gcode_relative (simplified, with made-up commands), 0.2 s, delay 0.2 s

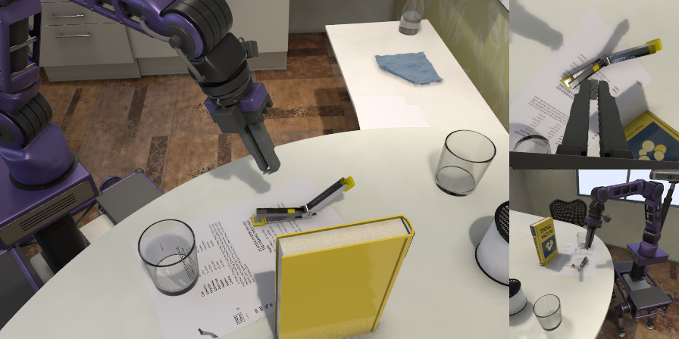R 238 -543 120, 22 -27 -94, 36 -87 33, 8. Camera -92 -895 605, 45 53 -72, 74 -67 -3

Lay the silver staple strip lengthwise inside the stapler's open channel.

G91 G1 X-17.8 Y4.8 Z-7.1 A6.6 B-5.2 C-17.0 S5.9
